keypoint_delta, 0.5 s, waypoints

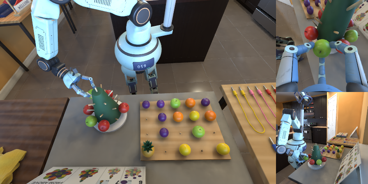R -297 559 431, 73 58 -37, -61 30 -74, 45, tips 0 -31 146, 26 15 146, -27 15 146. Base. Camera 1426, -6 80 60, 100 7 0

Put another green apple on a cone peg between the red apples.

R502506494491505489510497512t500517494i480488491m521488491 B500500500
